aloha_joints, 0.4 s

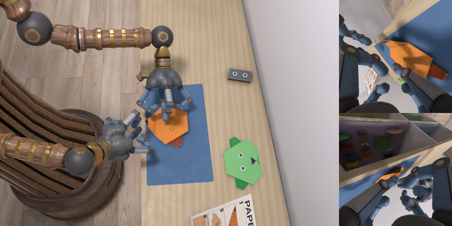R joints 14 -19 0 105 50 -69 -78, 512 -139 57, 48 62 -62, 38 49 79, 14, tips 0 0 179, 34 0 132, 0 34 132, -34 0 132. L joints -58 22 69 72 31 -89 -87, 609 -87 48, -1 -79 -62, -24 60 -76, 15, tips 0 0 179, 34 0 132, 0 -34 132, -34 0 132. Torso joints 559. Base. Camera 677 -626 1077, -5 47 -88, 100 -2 -6
[-1.019, 0.381, 1.210, 1.261, 0.540, -1.559, -1.523, 0.07, 0.000, 0.000, 0.179, 0.034, 0.000, 0.132, 0.000, -0.034, 0.132, -0.034, 0.000, 0.132, 0.241, -0.332, 0.001, 1.838, 0.880, -1.205, -1.353, 0.07, 0.000, 0.000, 0.179, 0.034, 0.000, 0.132, 0.000, 0.034, 0.132, -0.034, 0.000, 0.132, 0.559, 0.000, 0.000, 0.000]

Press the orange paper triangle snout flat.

[-0.980, 0.387, 1.194, 1.186, 0.532, -1.517, -1.569, 0.07, 0.000, 0.000, 0.179, 0.034, 0.000, 0.132, 0.000, -0.034, 0.132, -0.034, 0.000, 0.132, 0.221, -0.316, -0.060, 1.739, 0.875, -1.085, -1.364, 0.08, 0.000, 0.000, 0.178, 0.035, 0.000, 0.132, 0.000, 0.034, 0.132, -0.034, 0.000, 0.132, 0.559, 0.000, 0.000, 0.000]
